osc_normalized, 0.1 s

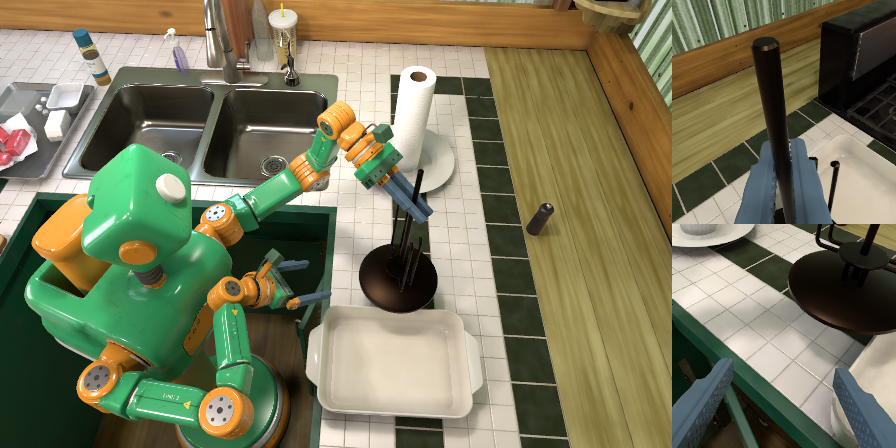R 282 190 967, 43 68 -59, 85 -53 0, 80. L 464 283 1193, 86 -26 -45, -29 -96 1, 10. Camera 513 -224 1844, -23 53 -82, 92 40 0

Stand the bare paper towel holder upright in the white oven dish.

[0.000, 0.000, 0.000, 0.000, 0.000, 0.000, -1.00, 0.041, -0.134, 0.000, 0.002, 0.005, 0.024, 1.00]
